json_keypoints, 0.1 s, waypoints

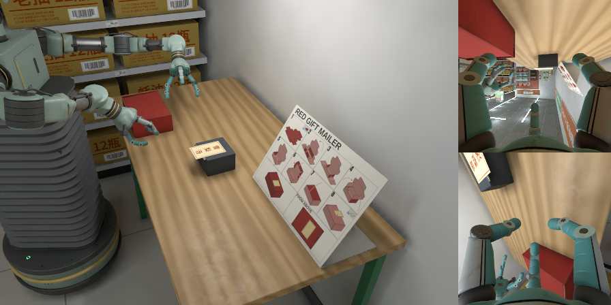R 564 -169 94, 65 20 -74, -73 43 -53, 51, tips 0 -34 146, 29 17 146, -29 17 146. L 665 99 144, 14 -81 -57, 81 43 -41, 133, tips 0 74 146, 65 -38 147, -65 -37 146. Base. Camera 842 -1321 828, 1 82 -58, 100 -1 0
{"right": {"points": [485.9, -192.3, 182.0, 589.7, -183.9, 112.7, 537.5, -153.5, 74.8], "thumb": [0.0, -34.3, 146.2], "index": [29.0, 16.8, 145.9], "middle": [-28.6, 16.7, 145.9]}, "left": {"points": [648.3, 195.9, 212.4, 726.3, 131.6, 112.4, 603.3, 66.3, 174.9], "thumb": [0.0, 73.8, 146.4], "index": [64.7, -37.8, 146.7], "middle": [-64.5, -36.9, 146.4]}, "base": [0.0, 0.0, 0.000]}

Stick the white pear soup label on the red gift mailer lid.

{"right": {"points": [528.0, -258.0, 159.2, 633.1, -226.1, 103.0, 592.7, -212.7, 64.4], "thumb": [0.0, -25.5, 144.4], "index": [19.2, 11.2, 143.1], "middle": [-18.0, 11.0, 143.1]}, "left": {"points": [648.7, 196.6, 212.6, 726.4, 132.2, 112.3, 603.4, 66.8, 175.5], "thumb": [0.0, 73.4, 146.2], "index": [64.5, -37.5, 146.8], "middle": [-64.6, -36.8, 146.4]}, "base": [-0.1, 0.3, -0.001]}
